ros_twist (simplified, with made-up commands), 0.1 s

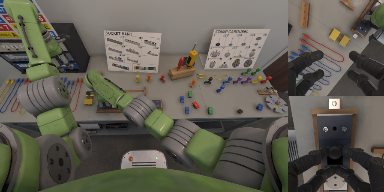R 460 238 71, 0 0 -100, 100 2 0, 18, tips 18 -19 146, 18 16 147, -18 4 147, -18 -7 146. L 551 397 330, 0 0 -100, -85 -52 0, 41, tips 19 28 147, 18 -29 146, -18 -29 147, -18 28 147. Base. Camera 100 2 796, 49 -1 -87, -2 -100 0

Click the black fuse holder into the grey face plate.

right_twist: {linear: {x: 0.001, y: -0.008, z: 0.004}, angular: {x: 0.00, y: 0.00, z: 0.00}}
right_gripper: {position: 0.004}
right_thumb: {thumb_x: 0.000, thumb_y: 0.000, thumb_z: 0.000}
right_index: {index_x: 0.000, index_y: 0.000, index_z: 0.000}
right_middle: {middle_x: 0.000, middle_y: 0.000, middle_z: 0.000}
right_ring: {ring_x: 0.000, ring_y: 0.000, ring_z: 0.000}
left_twist: {linear: {x: 0.000, y: 0.000, z: 0.000}, angular: {x: 0.00, y: 0.00, z: 0.00}}
left_gripper: {position: 0.041}
left_thumb: {thumb_x: 0.000, thumb_y: 0.000, thumb_z: 0.000}
left_index: {index_x: 0.000, index_y: 0.000, index_z: 0.000}
left_middle: {middle_x: 0.000, middle_y: 0.000, middle_z: 0.000}
left_ring: {ring_x: 0.000, ring_y: 0.000, ring_z: 0.000}
cmd_vel: {linear: {x: 0.000, y: 0.000}, angular: {z: 0.00}}
